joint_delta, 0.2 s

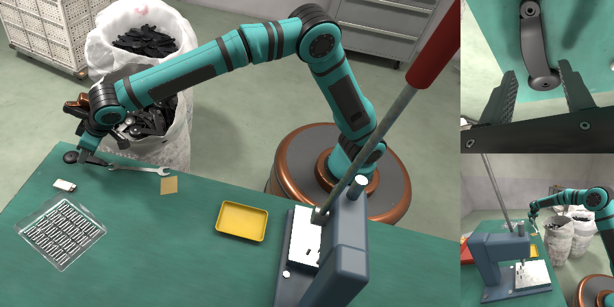R joints 60 32 80 -14 45 31, 512 -860 30, 5 -42 -91, 99 11 0, 46. Camera 1132 -366 846, -68 -8 -73, -23 97 11

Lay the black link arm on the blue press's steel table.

R500503501499496501500
